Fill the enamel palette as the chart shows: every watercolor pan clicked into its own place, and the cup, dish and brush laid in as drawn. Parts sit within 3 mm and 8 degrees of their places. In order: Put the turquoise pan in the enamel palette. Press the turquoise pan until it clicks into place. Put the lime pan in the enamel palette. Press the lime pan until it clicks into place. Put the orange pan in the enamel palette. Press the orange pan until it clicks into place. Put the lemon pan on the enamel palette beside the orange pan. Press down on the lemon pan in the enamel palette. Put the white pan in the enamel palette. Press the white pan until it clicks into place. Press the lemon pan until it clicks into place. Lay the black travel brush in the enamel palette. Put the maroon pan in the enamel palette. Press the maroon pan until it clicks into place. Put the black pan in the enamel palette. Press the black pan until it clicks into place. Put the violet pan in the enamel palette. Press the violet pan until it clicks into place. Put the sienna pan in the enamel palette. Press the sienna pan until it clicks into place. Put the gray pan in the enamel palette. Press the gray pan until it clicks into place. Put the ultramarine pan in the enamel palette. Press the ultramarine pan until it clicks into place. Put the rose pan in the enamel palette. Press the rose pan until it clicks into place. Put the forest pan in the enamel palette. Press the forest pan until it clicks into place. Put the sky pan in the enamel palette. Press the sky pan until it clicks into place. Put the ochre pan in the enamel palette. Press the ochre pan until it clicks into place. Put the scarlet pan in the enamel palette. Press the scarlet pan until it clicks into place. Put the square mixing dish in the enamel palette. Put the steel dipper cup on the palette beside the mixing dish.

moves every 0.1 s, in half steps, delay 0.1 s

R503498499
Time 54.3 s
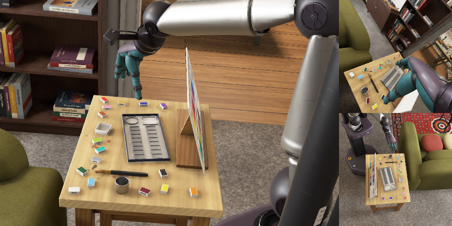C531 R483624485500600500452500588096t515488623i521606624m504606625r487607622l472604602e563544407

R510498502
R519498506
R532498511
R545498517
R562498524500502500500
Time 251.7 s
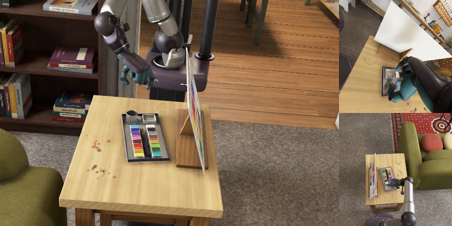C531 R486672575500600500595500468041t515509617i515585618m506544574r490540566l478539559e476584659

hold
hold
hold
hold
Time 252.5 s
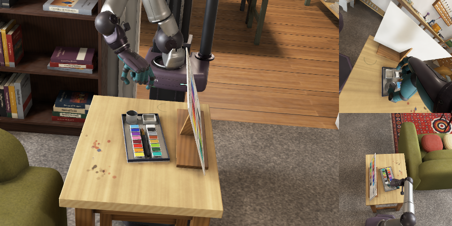C531 R486672575500600500594500467041t515509617i515585618m506544574r490540566l478539559e476584659

done
